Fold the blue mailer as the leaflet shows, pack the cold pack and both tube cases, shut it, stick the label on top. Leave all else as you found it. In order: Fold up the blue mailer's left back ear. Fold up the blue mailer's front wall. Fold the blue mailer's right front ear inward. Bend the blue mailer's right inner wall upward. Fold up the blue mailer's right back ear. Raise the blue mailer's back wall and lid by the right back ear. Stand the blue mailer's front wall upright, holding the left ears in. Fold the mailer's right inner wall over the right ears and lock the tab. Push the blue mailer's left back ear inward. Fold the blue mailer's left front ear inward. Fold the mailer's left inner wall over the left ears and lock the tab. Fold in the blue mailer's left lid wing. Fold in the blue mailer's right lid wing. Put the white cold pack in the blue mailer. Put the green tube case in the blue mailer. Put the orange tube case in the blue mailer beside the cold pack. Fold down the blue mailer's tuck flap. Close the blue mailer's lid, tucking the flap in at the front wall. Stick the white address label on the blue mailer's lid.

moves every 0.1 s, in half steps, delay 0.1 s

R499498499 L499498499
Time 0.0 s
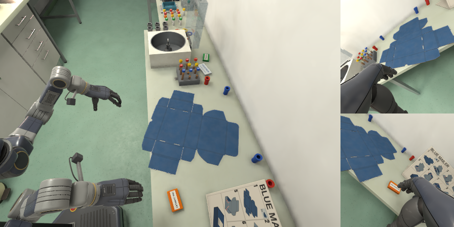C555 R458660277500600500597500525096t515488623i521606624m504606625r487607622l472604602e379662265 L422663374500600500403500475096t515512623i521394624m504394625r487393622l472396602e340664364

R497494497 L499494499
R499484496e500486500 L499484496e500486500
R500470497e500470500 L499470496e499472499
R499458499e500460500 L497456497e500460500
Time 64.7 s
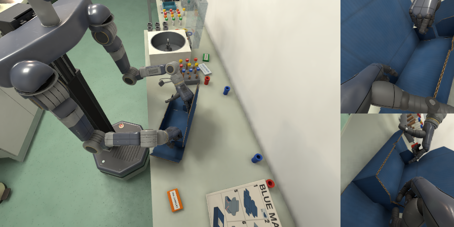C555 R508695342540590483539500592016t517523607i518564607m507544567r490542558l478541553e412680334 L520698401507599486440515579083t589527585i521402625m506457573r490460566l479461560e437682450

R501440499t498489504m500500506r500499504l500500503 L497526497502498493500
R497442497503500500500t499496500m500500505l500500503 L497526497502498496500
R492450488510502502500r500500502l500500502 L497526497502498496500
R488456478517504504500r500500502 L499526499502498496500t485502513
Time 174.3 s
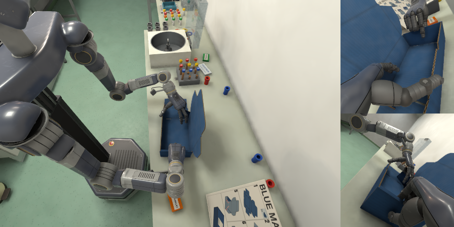C555 R504696329503591541504459591008t515524625i517552626m507542569r490541566l478539560e433677294 L509700385503598481433516573086t602488583i533394622m509381621r490459566l479461560e422683418

Rt503533488i507469483m500501500r500500497 Lt500499500
Rt504537485i507468481m500501498l501501497 L500500500t498500503
R498512507i506472483m500501498r500500497 L503486500501504504500t496502505
Ri506473484m500500497r500500497l501500498 L506472500500510508500t495501506
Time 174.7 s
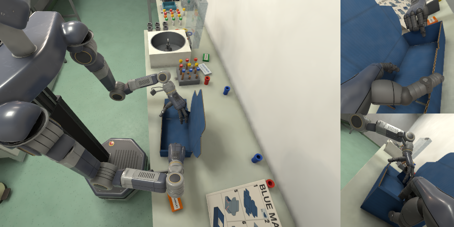C555 R504696329503592540504460592005t515525625i518546624m507544567r490541563l479540557e433677294 L509700385503598481433516573085t604487582i533394622m509381621r490459566l479461560e422683418

Rm500500497l500500498 L505476506498518507500
Rm500500498r500500497l500500498 L502488511498526504500t501499499
L501492513500532503500t503499497
Rr500501497l500501498 L502494514500532503500t503499496
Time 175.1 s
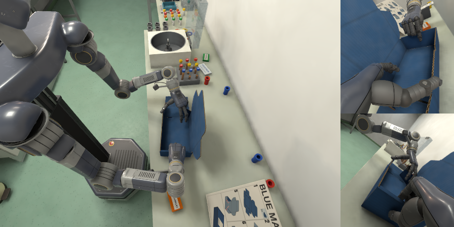C555 R504696329503592539504461592004t516526624i518545624m506545563r490541560l479540554e433677294 L510695386495598481445514583086t600488587i533394622m509381621r490459566l479461560e432679421

L502494514500532503500
L501494513500532503500
Ri506474484r500501498l500501498 L501494513500532503500
L501494513500530503500
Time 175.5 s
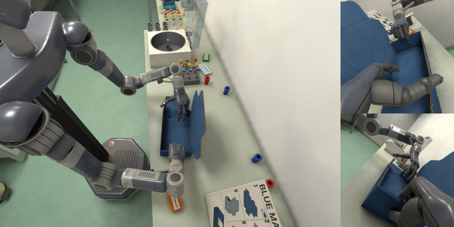C555 R504696329502592539504461592004t516526624i518545624m506545563r490541558l478541553e433677294 L510694389489598483467512594085t602487584i533394622m509381621r490459566l479461560e441674424

L501496507500518500500
L500500503500506500500
hold
hold
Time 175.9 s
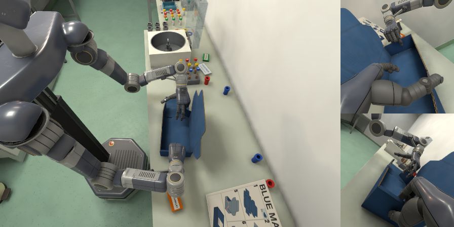C555 R504696329502592539504461592004t516526624i518545624m506545563r490542556l478542551e433677294 L510693391486598484478512597085t602487584i533394622m509381621r490459566l479461560e444672425

hold
R497510505501500501500 L508498500503500500500
L516498499504502502500
R498510504499500501500 L511506501
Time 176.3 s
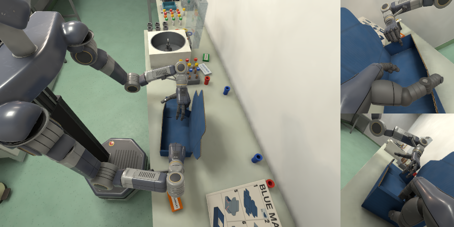C555 R504696329502592539504461592004t516526624i518546624m506545563r490542556l478542551e433677294 L511693391486598485478511597085t602487584i533394622m509381621r490459566l479461560e445672425

L503514503500502500500
R498508504500500500500 L500518503
L500518503
L496516501
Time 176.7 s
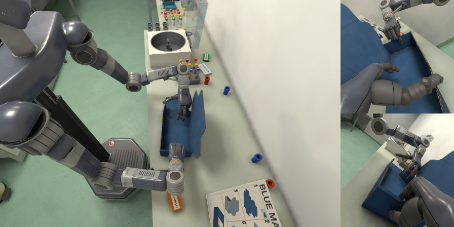C555 R504697330502593536505464593004t516527624i517546624m506545563r490542556l478542551e433677294 L513696391485598486480511597085t602487584i533394622m509381621r490459566l479461560e446671425

L490514501
L486514499
L486514499
hold
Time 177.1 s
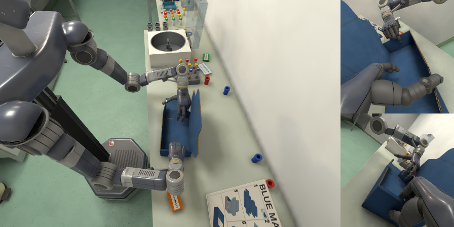C555 R504697330502593536505464593003t515527624i517546624m506545563r490542556l478542551e433677294 L511697391486598486480511597085t602487584i533394622m509381621r490459566l479461560e444672425

hold
hold
R499518501t505535485i506473484m500500499r499501499
R498526504
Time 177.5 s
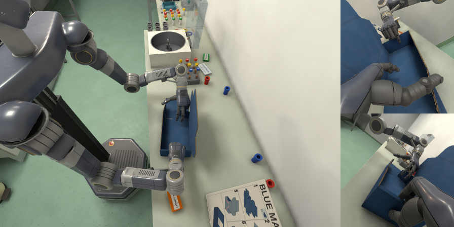C555 R504697330502593536505464593003t516527624i517546624m506545563r490542556l478542551e433677294 L511697391487598486480512597085t602487584i533394622m509381621r490459567l479461560e443673425

R497534505t503534486i506471482
R497540508
R497542508504500504500
hold
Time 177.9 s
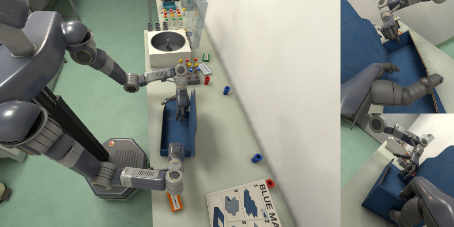C555 R504697330504593536505464593004t516527624i518546624m506546562r490543556l478542551e433677294 L510698391487598486480511597085t602487584i533394622m509381621r490459567l479461560e444672425

hold
Rt501518495i502485493m500500501l501500500
Rt501479501i500499500
Rt503474501
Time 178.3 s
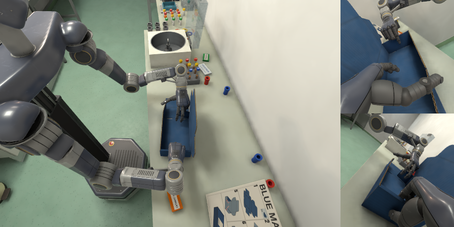C555 R504697330504593536505464593007t516525624i518547624m506547561r490543556l478542551e433677295 L510698391487598486480511597085t602487584i533394622m509381621r490459567l479461560e444672425

Rt504476501i499499500m500500501
Rt501489500
Rt497502500
Rt497508500
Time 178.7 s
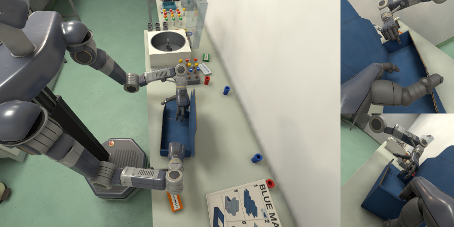C555 R505698331505593537504463593028t518503625i518546624m506546559r490543556l478542551e432677295 L510698391487598486480511597085t602487584i533394622m509381621r490459567l479461560e443673425

Rt498508500
hold
hold
hold
R496524501m500500502 Lt487506514i490506502m497529502
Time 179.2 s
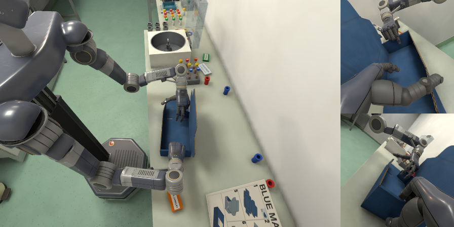C555 R505698331505593537504463593020t516511625i518546624m506546559r490543556l478542551e432677295 L510698391487598486480511597085t602487584i533394622m509381621r490459567l479461560e443673425

R496512501m500500501 Lt453513535i482516503m496569476
R496500501t500499500i500501500m500500501 Lt415509538i484515503m498569452
R496486501500500503500t500497500i500502501m500500501 Lt429504526i492511502m502541453r500500499
R497458500493502501500t500495500i499504501m500500501 Lt457493508i498509501r500500498l500500498
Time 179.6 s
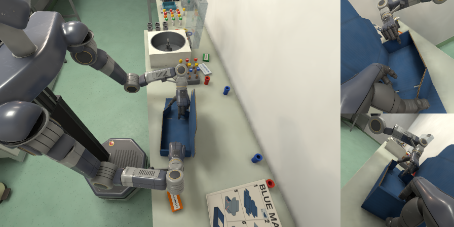C555 R504697331502593537505463593020t516511625i518546624m506546560r490543556l478542551e432677295 L511698391487598486480511597056t541501622i516408625m506453589r490460566l479461560e443673425

R499434499484502501500t500495500i499506502m500500499 Lt487490501i500510501r500500498
R498432504482502500500t500491499i497523502m500499505r500499504l500498504 L494494500t496490500i500509500m500501497r500500497l500500497
R502442514480502496500t499486499i497537502m500496508r500499503l500499503e526482490 L494482500500498503500t498503499i499495499m500500499r500500502l500500502
R509464535477502489500t499483498i498537500m500498507r500498507l501498506 L493466501497494497500t499506499l500500502
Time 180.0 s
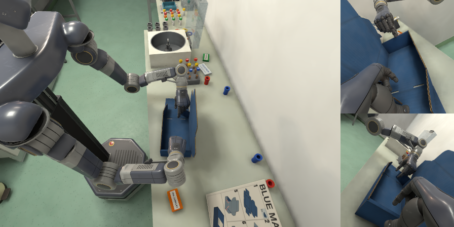C555 R505683331504597524507476597040t516500624i515566627m506544565r490542558l478540554e437674293 L510696391486598486479511597038t515491625i515418626m506457573r490460563l479461558e443673425

R516486550473504484500i500533499m500499507r500499503l500500503 L487456501496488493500r500500502
R516498560471504480500m500500506l500500503 L486458502496484493500i500497500m500500501r500500501
R518510559474502480500m500500505r500500502l500500502 L486464502495484491500
R513536542482502486500m500500503 L490472504492484491500
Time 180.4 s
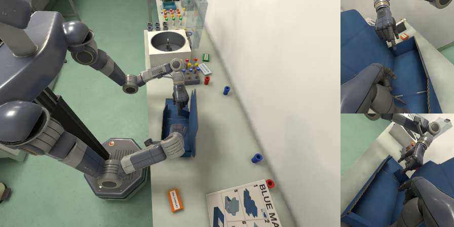C555 R509682343517598503507496600068t515488623i515599626m506543573r490541562l478540557e441673297 L508687391494598482470516594049t515497624i515409625m506457574r490460566l479461560e439675424

R506560522491500492500t500501501 L494478505492482491500
R500566506t500503501r500500502l501500501 L495484507489478488500
R497558500t500505502r500500502 L494486511488476487500
R496554498t500507501 L496488514488474484500
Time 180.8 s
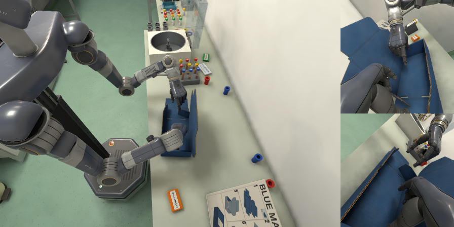C555 R510695346520598498507500600066t515490624i515599626m506543574r490541565l479540559e436676298 L508683393506596474457526586049t515497624i515409625m506457575r490460566l479461560e431679422

R497552500r500500501l500499501 L498490515487472485500
R499544499 L496490514488474487500
R499536499 L498492513489478488500
R499532499 L497494511489480488500
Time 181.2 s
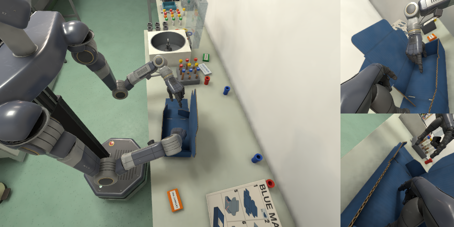C555 R510705346520598499507500600061t515495624i515599626m506543574r490540566l478539560e432678299 L508681396521592468445539574049t515497624i515409625m506457575r490460566l479461560e421682419

R497528500 L497494511489478488500
R499532499 L499494511489478488500
L504496510489478488500
Rt502502501 L504496510489478488500
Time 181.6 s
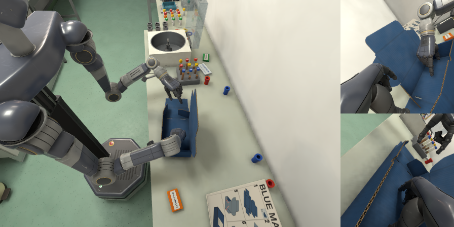C555 R510705346522598499507499600062t513494624i514598626m506543574r490540566l478539560e432678299 L508679399536587465437550560049t515497624i515409625m506457575r490460566l479461560e412684416

Ri502500499 L502496509491480490500
Rt503502501 L504498504495488494500
L503500500497496497500
Rt503503501i502500500
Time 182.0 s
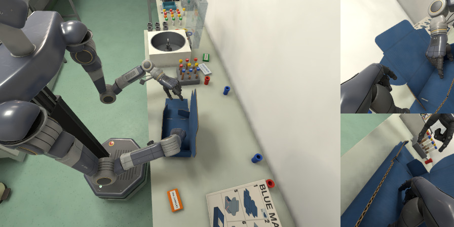C555 R510705346522598499507500600062t514493624i514598625m506543574r490540566l478539560e432678299 L508678400544583465435556551049t515497624i515409625m506457575r490460566l479461560e406685413

hold
Rt503504501
Ri502500501
Rt503505501 L506502497
Ri502500501 L507504496
hold
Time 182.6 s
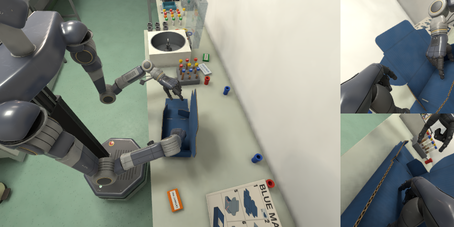C555 R510705346522598499507500600062t514494624i515599625m506543574r490540566l478539560e432678299 L509678400544583465435556551049t515497624i515409625m506457575r490460566l479461560e406685413

Rt503505501
L503500500
hold
L508508500501500501500t500497497i500506491
L521520500t501490490i501512482
R497532497500500503500 L533530498503500503500t501488483i501511483
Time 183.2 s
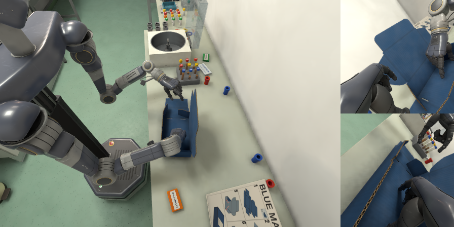C555 R510705346522598499507500600062t515494624i515599625m506543574r490540566l478539560e432678299 L510679400544583465435556552044t515495623i515415621m506457575r490460566l479461560e407685414

Rt504505501 L536534498503498503500t501490485i501503492
L530536497503498503500t500497492i501502498
Rt504506501 L521540497t499501501
L511544498t500494499i501509497m500500498r500500498l500500498
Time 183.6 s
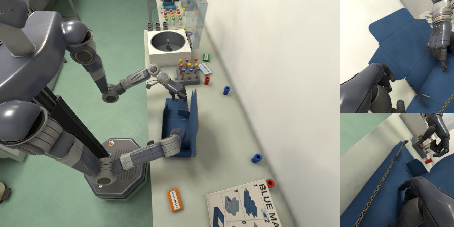C555 R510705346522597499507500600062t514494624i515599625m506543574r490540566l478539560e432678299 L517688399542585467433553552030t516484608i516423608m506457575r490460566l479461560e410684415

L503548497t500497499i500502499m500499500r500501500l501500500
R499532499i502499501 L500550497t500493497i500504499m500500498r500500498l500500499
Ri502498501 L497554497t500502499i499496501m500500501r500500501l500500501
L491544487
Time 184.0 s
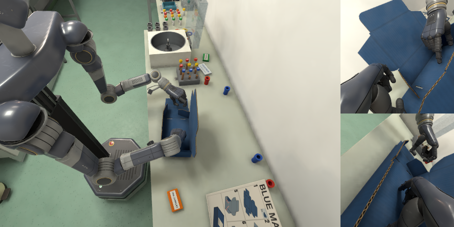C555 R510705346522597498507500600061t515495624i515599626m506543574r490540566l478539560e432678299 L516699399542585467433553552022t516479606i517427607m506457573r490460565l478461559e407685414

Rt504506502 L483522469
Ri502498500 L480506454
Rt504507502 L485500447501496501500
L495500446501492501500
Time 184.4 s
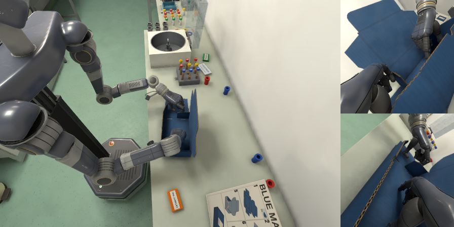C555 R510705346522597499507500600062t515494625i515599625m506543574r490540566l478539560e432678299 L513702392542585468433553552027t516482606i516424607m506457574r490460566l478461560e402685412

L507502445500488500500
L517504447500486500500
L527504452500484500500
L532502461500486500500
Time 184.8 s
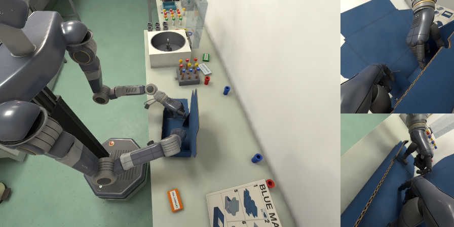C555 R510705346522597499507500600062t515494625i515599625m506543574r490540566l478539560e432678299 L515702379545585473427553544027t516482606i516424607m506457574r490460566l478461560e399685413

Rt505507501 L533500474500492500500
L526500485i500500501
Rt505508501 L515502492i500498501
Ri502497501 L497502508501504501500
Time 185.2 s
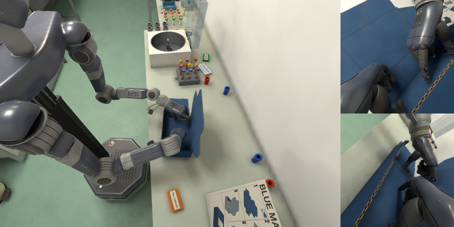C555 R511705346523597498508500600062t515494624i515599625m506543574r490540566l478539560e432678299 L520701375547584474426554541025t516482606i517427607m506457574r490460566l478461560e403685414

L474498531501510501500i499495501
L462488550501516501500i499497501
L466474558500518500500
L478458557500516500500
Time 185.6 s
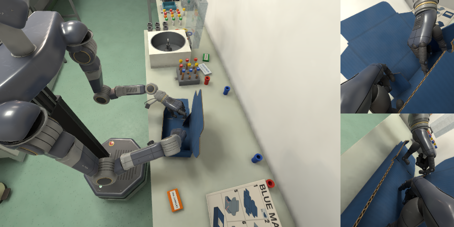C555 R511705346522597498508500600062t515495624i515600625m506543574r490540566l478539560e432678299 L513698384544585470431553548028t516482606i516422608m506457574r490460566l478461560e399685412

L491446551501512501500i500501499
Rt504508501i502496501 L492440542501506504500i500502499
L478448530503502506500
L456462520506502510500
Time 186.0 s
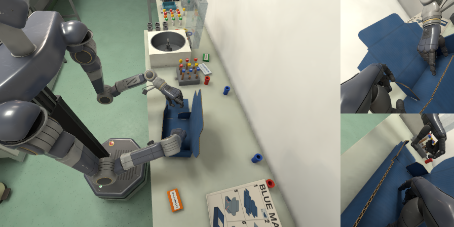C555 R511705346522597498508500600062t515494624i515599625m506543574r490540566l478539560e432678299 L509686393541586469432552552027t516482606i516423608m506457574r490460566l478461560e403685413

Ri503495502 L430482514510500515500
L414494512513500518500
Rt504509502 L409498512513500518500
L427498511510500515500
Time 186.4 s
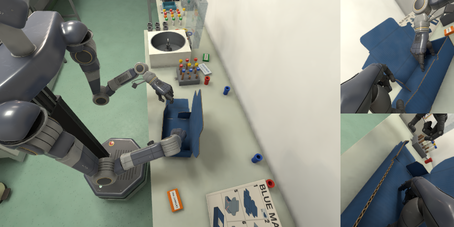C555 R511705346522597498508500600062t515494624i515599625m506543574r490540566l478539560e432678299 L493683396532591475428540556027t516482606i516424608m506457574r490460566l478461560e397684411

L464500505
L494502500503502503500
Rt504509502
Ri503495501
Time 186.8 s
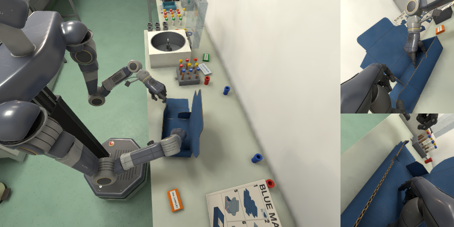C555 R511705346522597498508500600062t515494624i515599626m506543574r490540566l478539560e432678299 L486683398528594479426535558027t516482606i516424608m506457574r490460566l478461560e392684409

L506514497
L510540494497500497500
L516560491495498494500
L518566490493498493500
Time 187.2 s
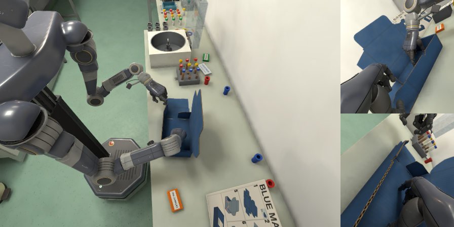C555 R511705346522597498508500600062t515494624i515599625m506543574r490540566l478539560e432678299 L487689397529593478427537557027t516482606i516424608m506457574r490460566l478461560e390683408

Ri503494501 L526552493495500494500
L545524500497504497500
L559504501500508500500
Ri503494502 L563500495500508500500
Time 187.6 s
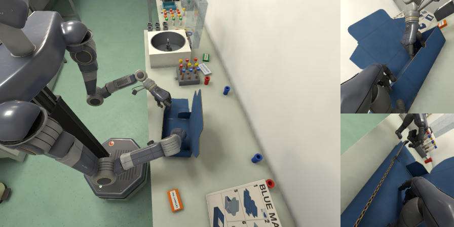C555 R511705346523597498508500600062t515494624i515599625m506543574r490540566l478539560e432678299 L497697396531591474429541558027t516482606i516424608m506457574r490460566l478461560e394684410

L556500485500506500500
L550498472501506499500
L543498459501506499500
L534500448
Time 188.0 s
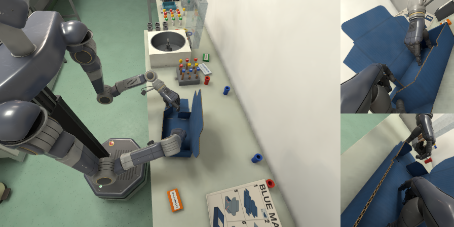C555 R511705346523597498508500600062t515494624i515599625m506543574r490540566l478539560e432678299 L507697390530591473433541562028t516483606i516424608m506457574r490460566l478461560e405685413

L522500443503498503500
Rt503509502 L508502440509492510500
L494504439513490515500
Ri503494502 L482506444514490519500
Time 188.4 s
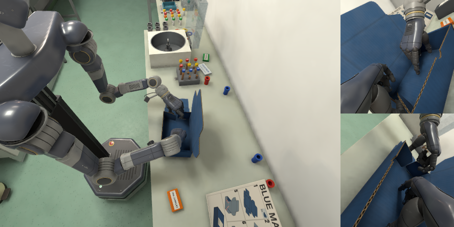C555 R511705346522597499508500600062t515494625i515599625m506543574r490540566l478539560e432678299 L509697378525595479428532561028t516483606i516424608m506457574r490460566l478461560e409685414

Rt503509501 L470506452514488519500
L458506459514488519500
Rt501506501i501495501 L462506470512492516500t501500500
Rt500510502i500491501m500500498r500500498l501501498 L480504483
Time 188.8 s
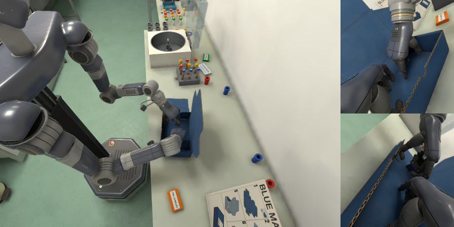C555 R511705346522597499508500600062t515494624i516599626m506543574r490540566l478539560e432678299 L502698370514599490420517558026t513481606i516424608m506457574r490460566l478461560e409685414

R497532497t501514503i500487502m500500497r500500497 L504502502499502501500t505503501
Rt501513502i500488501m500500497l501501497 L530500522492510491500t507504501
Rt501512502i500490502m500500497r500500497 L547496544488516484500t506504501
Rt502514502i501487502m500500497r500500497l501500498 L542494562484518482500t504502500
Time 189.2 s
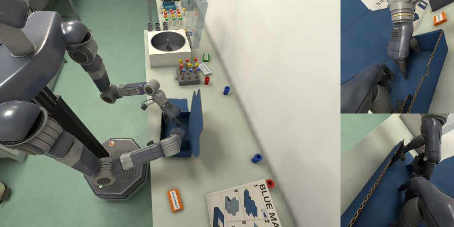C555 R510705346522598499507499600062t513494624i514598625m506543570r490540563l479540557e432678299 L506698374517597486426523563028t517483607i516424608m506457574r490460566l478461560e411684414

Rt502513502m500500497l500500498 L524492572481518482500t500501500
Ri501488502m500500497r500500497l500500498 L504488574481520482500t498499500
Rm500500497l500500498 L495488579488522487500
L499492586499524499500
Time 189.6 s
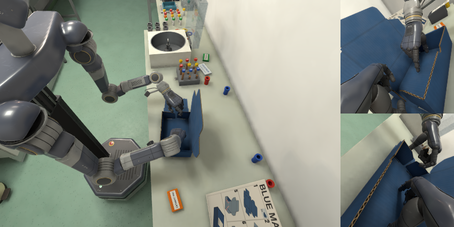C555 R510705346522598499507499600062t513494624i514598626m506543567r490540560l479540555e432678299 L509695387526592471438539568028t517483607i516424608m506457574r490460566l478461560e411684415

Rm500500497r500501497l500501498 L509498591509524508500e563488535
L517508592516520512500
L523520589519512515500
Rm500501499r500501499l500501498 L529528584523504517500
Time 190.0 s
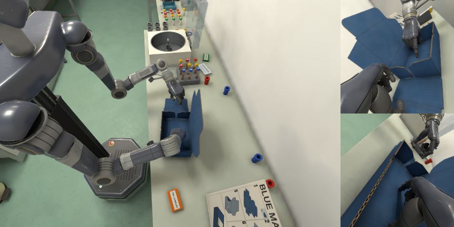C555 R510705346522598499507499600062t513494624i514598626m506543564r490541557l478541552e432678299 L511696410515596476448528581028t517483607i516424608m506457574r490460566l478461560e425681423

L529538571523502514500
Rm500502499r500502499 L519546548518500511500
L510542526511500506500
L505522509
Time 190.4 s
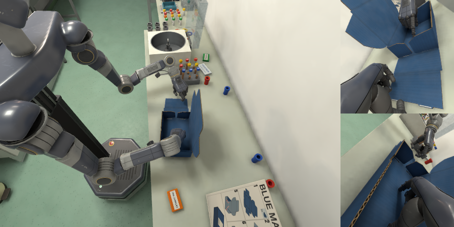C555 R510705346522598499507499600063t513494624i514598626m506545563r490543556l478542551e432678299 L514705422507599489447513584028t517483607i516424608m506457574r490460566l478461560e432678427

L503506500503500500500
hold
hold
L500510497500498500500
